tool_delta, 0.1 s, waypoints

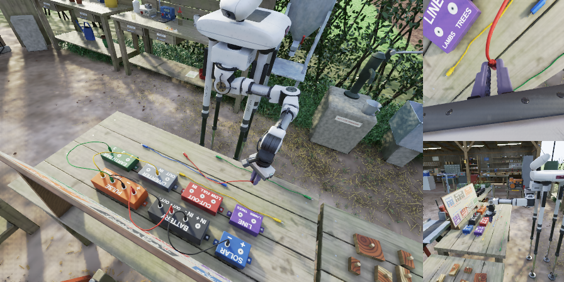R 259 715 480, -5 99 -9, -51 5 86, 11. Base. Camera 854, 7 71 71, 100 -9 0

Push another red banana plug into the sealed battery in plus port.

R615522499505526476489 B500500500
